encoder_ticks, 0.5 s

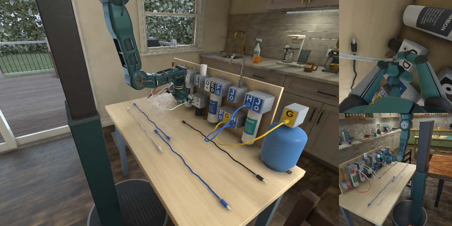R joints -5 4 92 10 -93 6, 502 63 131, 66 12 -74, 75 -12 65, 22, tips 0 29 107, 12 7 152, -13 7 152. Torso joints 839. Base. Camera -134 -735 579, 47 75 -46, 85 -53 0
1996,2094,3092,2160,985,2117,22,0,29,107,12,7,152,-13,7,152,839,0,0,2048

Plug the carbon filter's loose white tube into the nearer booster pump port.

1974,2101,3048,2160,1040,2136,7,0,29,107,-6,-4,140,5,-5,140,839,0,0,2048
